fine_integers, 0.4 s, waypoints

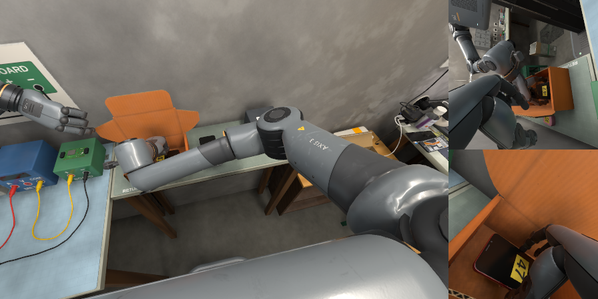R 523 136 36, 1 -10 -100, 99 -12 2, 46, tips 17 3 124, 27 87 125, 6 45 64, -14 43 56. L 578 308 201, 45 -43 -78, 69 72 0, 21, tips 17 -20 123, 26 -72 125, 6 -44 75, -13 -40 67. Base. Head -12 55. Camera 121 -14 620, 56 -11 -82, -20 -98 0
52312,13640,3588,22939,20315,-922,4586,1693,338,12355,2720,8683,12507,560,4465,6358,-1358,4308,5631,57797,30835,20098,9334,23147,-3250,2106,1710,-2023,12349,2580,-7193,12475,560,-4365,7490,-1310,-4029,6723,0,0,0,-2008,9638

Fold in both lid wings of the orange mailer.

52304,13653,3628,22940,20321,-928,5066,1691,115,12357,2715,9130,12505,560,4413,7213,-1345,4112,6358,57786,30878,20168,9381,23106,-3209,2072,1709,-2090,12349,2583,-7230,12491,560,-4364,7423,-1310,-4033,6643,-19,0,-11,-1994,9631
